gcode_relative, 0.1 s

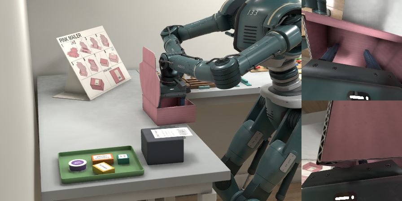R 464 -115 821, 63 -8 -78, -2 99 -12, 29. L 427 34 815, 0 1 -100, 100 1 0, 78. Base. Camera 927 1766 1384, -23 -93 -27, -97 24 -2

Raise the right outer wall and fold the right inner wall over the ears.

T1 G91 G1 X-0.2 Y1.2 Z4.7 A1.7 B0.1 C0.0 S28.7
T2 G91 G1 X-0.4 Y-0.2 Z11.8 A-0.1 B0.0 C0.4 S78.3
